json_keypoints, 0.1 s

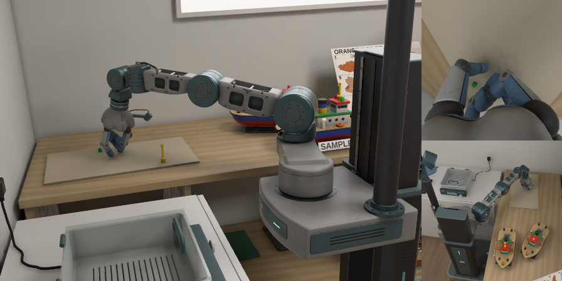R 513 -515 27, 17 -19 -97, 75 66 0, 23, tips 0 -23 158, -23 0 97, 0 19 157, 14 0 131. Base. Camera 548 1013 557, -22 -92 -32, -97 25 -4
{"arm": {"points": [492.6, -491.9, 143.0, 497.0, -529.2, 27.0, 529.2, -500.7, 27.0], "thumb": [0.0, -22.7, 157.9], "index": [-23.1, 0.0, 97.4], "middle": [0.0, 19.4, 157.4], "ring": [13.9, 0.0, 130.5]}, "base": [0.0, 0.0, 0.000]}

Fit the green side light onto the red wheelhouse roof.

{"arm": {"points": [493.2, -494.0, 149.8, 496.2, -532.3, 33.8, 531.0, -501.8, 33.9], "thumb": [0.0, -25.3, 159.1], "index": [-24.0, 0.0, 98.2], "middle": [0.0, 20.4, 158.4], "ring": [17.8, 0.0, 127.1]}, "base": [0.1, -0.1, 0.000]}
